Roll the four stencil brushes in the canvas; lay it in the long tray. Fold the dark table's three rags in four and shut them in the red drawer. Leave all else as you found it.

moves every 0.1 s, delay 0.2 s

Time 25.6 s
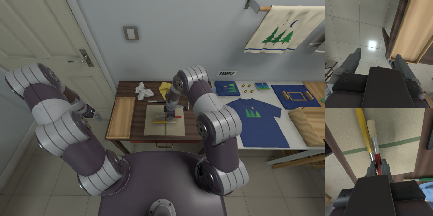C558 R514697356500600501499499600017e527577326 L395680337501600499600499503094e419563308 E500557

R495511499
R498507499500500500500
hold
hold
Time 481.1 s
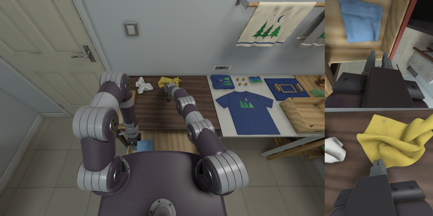C558 R506710431483577562596499527003e532631337 L459708304497594466504466406022e462584328 E500557

hold
hold
hold
hold
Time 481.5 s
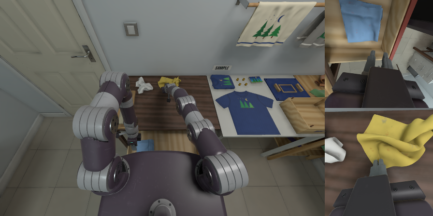C558 R506710431483577562596499527003e532630337 L459708304497594466504466406022e462584327 E500557

hold
R501503497
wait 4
R501502497
hold
hold
hold
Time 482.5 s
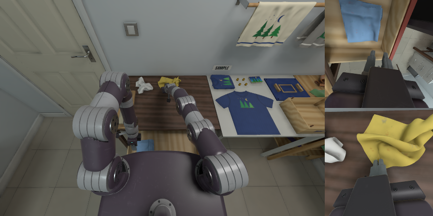C558 R506710431483577562596499527003e532630337 L459708304497594466504466406022e462584327 E500557

R501503497
hold
hold
hold
hold
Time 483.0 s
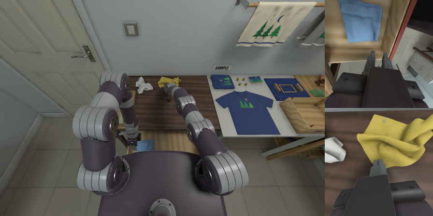C558 R506710431483577562596499527003e532630337 L459708304497594466504466406022e462584327 E500557

hold
R501502497
hold
hold
R501503497
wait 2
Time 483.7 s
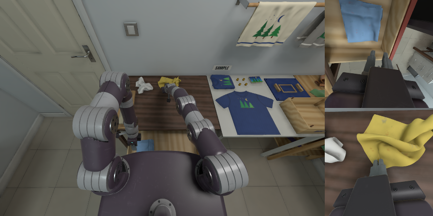C558 R506710431483577562596499527003e532630337 L459708304497594466504466406022e462584327 E500557

hold
R501502497
hold
hold
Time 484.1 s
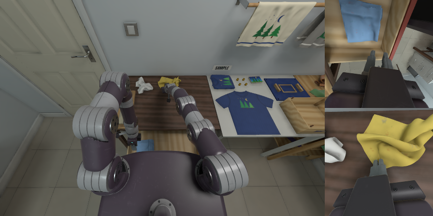C558 R506710431483577562596499527003e532630337 L459708304497594466504466406022e462584327 E500557

R501503497
hold
hold
hold
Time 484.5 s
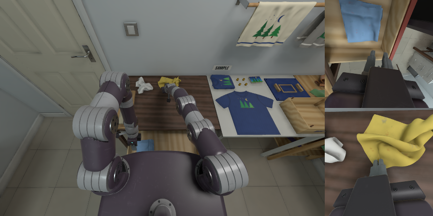C558 R506710431483577562596499527003e532630337 L459708304497594466504466406022e462584327 E500557

R501502497
hold
hold
R501503497
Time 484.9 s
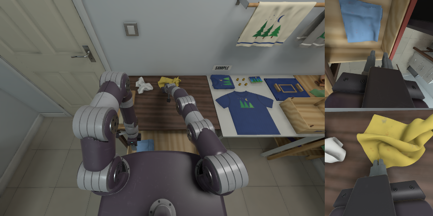C558 R506710431483577562596499527003e532630337 L459708304497594466504466406022e462584327 E500557

hold
hold
hold
R501502497
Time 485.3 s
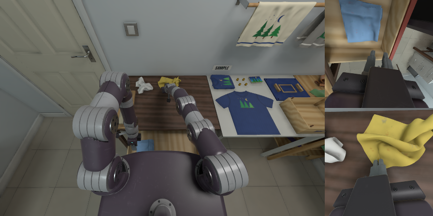C558 R506710431483577562596499527003e532630337 L459708304497594466504466406022e462584327 E500557

hold
hold
R501503497
hold
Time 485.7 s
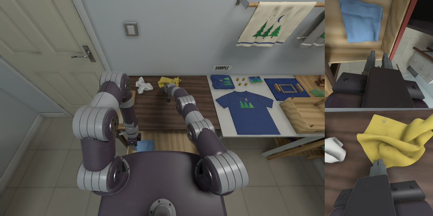C558 R506710431483577562596499527003e532630337 L459708304497594466504466406022e462584327 E500557

hold
hold
hold
R501501496 L501497501500500500503
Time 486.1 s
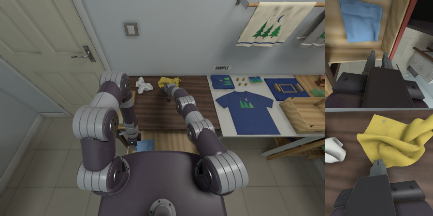C558 R506710431483577562596499527003e532631337 L459708304497594466504466406022e462584327 E500557

R502499494 L501494502500500500509
R502496489498501500500 L500489505501500500500
R501493484497500500500 L500485509502500499500
R499492477494499500500 L500480516503500499500
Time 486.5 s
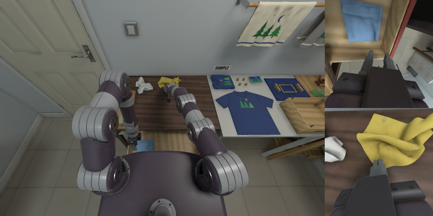C558 R507710429484577562596499527003e532628338 L460707305497594466504466406031e462583327 E500557

R498493470492499499500 L500478523504500499500
R497495465490498498500 L500476528506500498500
R497497463489497497500 L500476530507500498500
R499498461489496496500 L501477532507501498500
